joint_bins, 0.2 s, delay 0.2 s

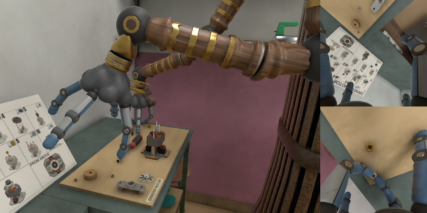R joints -3 23 23 45 -9 -67 -34, 647 -333 16, -1 0 -100, 94 33 0, 10, tips 0 -14 163, 134 0 167, 0 15 162, -121 0 174. L joints 6 -16 5 118 0 -78 -10, 524 344 246, 41 10 -91, -91 0 -41, 192, tips 0 104 179, 145 0 158, 0 -107 179, -145 0 158. Torso joints 777. Base. Camera 200 815 471, 26 -93 -27, -96 -29 4

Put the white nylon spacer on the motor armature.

124 122 128 148 131 114 130 0 128 128 128 128 128 128 128 128 128 128 128 128 128 128 128 128 128 128 128 211 128 125 128 128 128 128 128 134 128 128 128 128 128 128 128 128
